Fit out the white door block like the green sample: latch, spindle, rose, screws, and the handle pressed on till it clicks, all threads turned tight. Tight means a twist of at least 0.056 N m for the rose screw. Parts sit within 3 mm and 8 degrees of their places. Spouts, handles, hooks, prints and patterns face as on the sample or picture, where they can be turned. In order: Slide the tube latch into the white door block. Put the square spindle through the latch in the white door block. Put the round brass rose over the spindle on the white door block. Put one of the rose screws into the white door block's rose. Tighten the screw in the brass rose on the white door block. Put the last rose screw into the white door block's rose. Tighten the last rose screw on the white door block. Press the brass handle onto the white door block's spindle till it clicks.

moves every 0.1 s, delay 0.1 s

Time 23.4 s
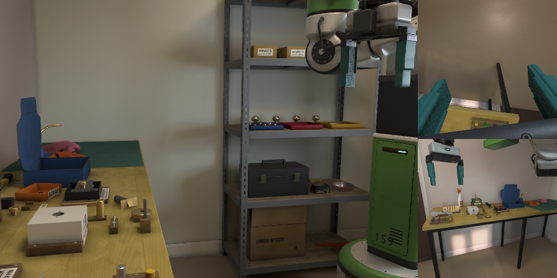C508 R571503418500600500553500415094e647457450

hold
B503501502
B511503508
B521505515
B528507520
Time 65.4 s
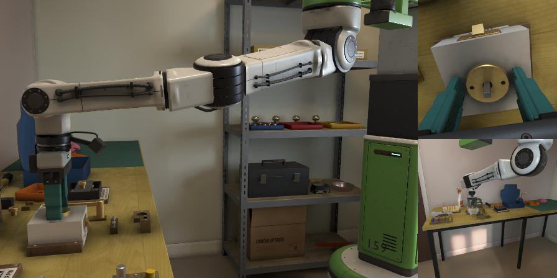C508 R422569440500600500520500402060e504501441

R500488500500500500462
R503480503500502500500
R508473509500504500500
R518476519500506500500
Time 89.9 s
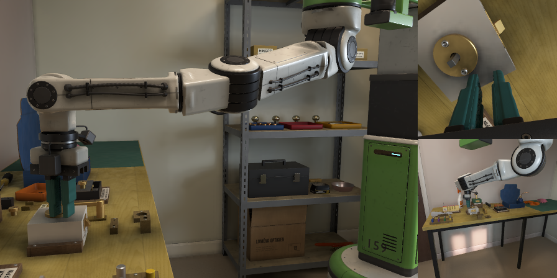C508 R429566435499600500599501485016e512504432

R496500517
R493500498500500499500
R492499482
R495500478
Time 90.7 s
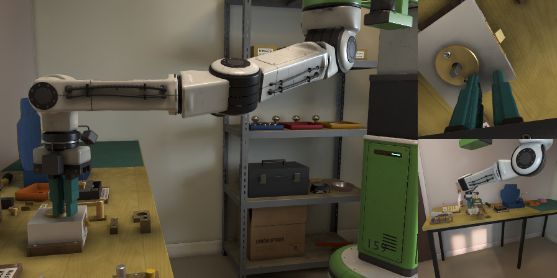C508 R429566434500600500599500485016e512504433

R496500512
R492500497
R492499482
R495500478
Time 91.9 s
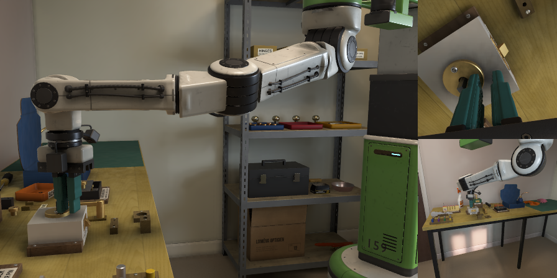C508 R428566435501600500599499485015e510503435

R500500486
R504500502
R505500517
R502500519
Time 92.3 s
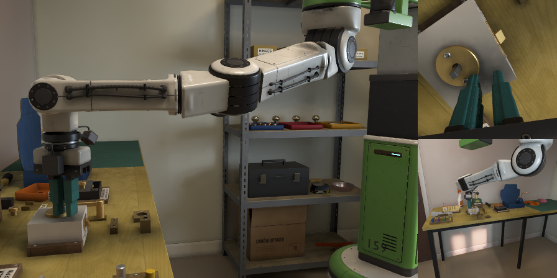C508 R429567436500600500599500485016e512504433

R496500512
R492499497
R492499482
R495499478
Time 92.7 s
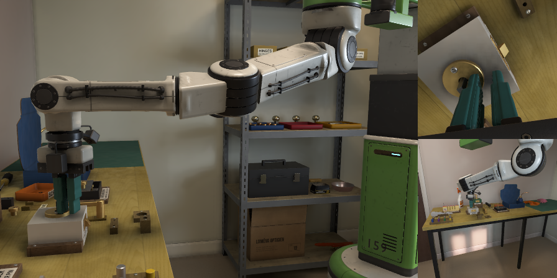C508 R428567433502600500599498485015e510504435

R500499486
R504499502
R505499517e509502493
R502500520
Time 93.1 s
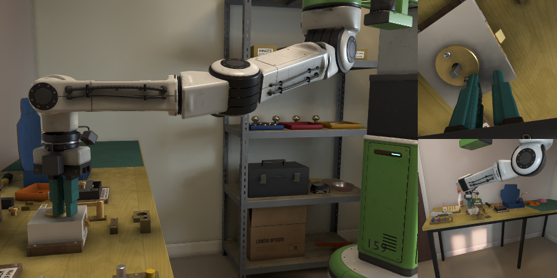C508 R429567434500600500599500485016e512504433

R496499512
R492500497
R492500482
R493500477
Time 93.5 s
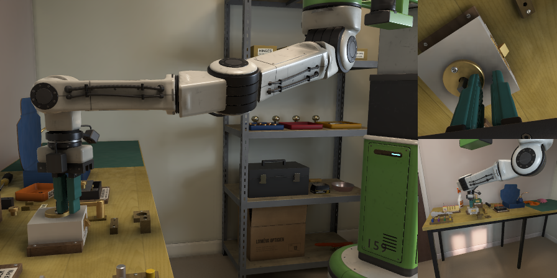C508 R428567435502600501599498485014e510503435

R494500484
hold
hold
hold
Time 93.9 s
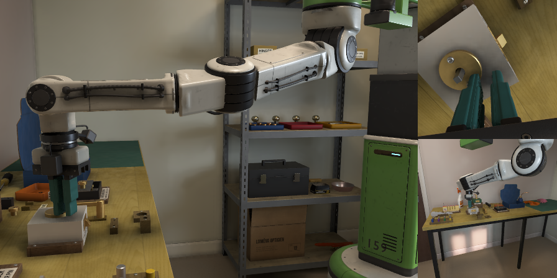C508 R428567433502600502599498484014e509503436

R498499486
R499499483
R489499488
R479499501
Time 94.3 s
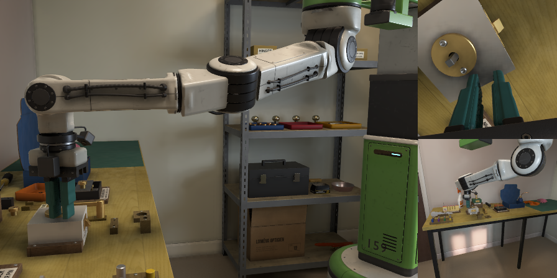C508 R425566429500600501599500485016e509502435

R483500509
R495501511
R501501508
hold
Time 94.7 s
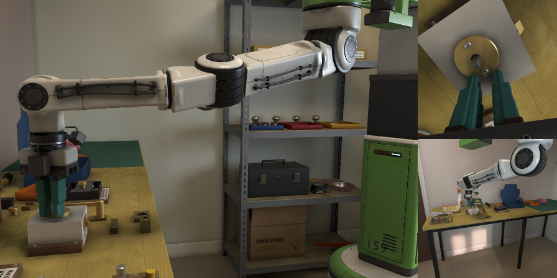C508 R422567432500600500599500485016e505501440

hold
R500499500500500500483
hold
hold
hold
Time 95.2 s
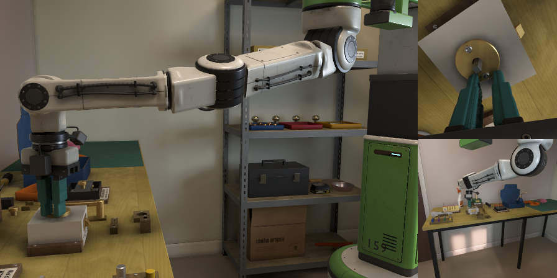C508 R422567433500600500599500485010e505501440

R500500500
hold
R500500500500501500500
R499500500500508500500
R499500500500516500500
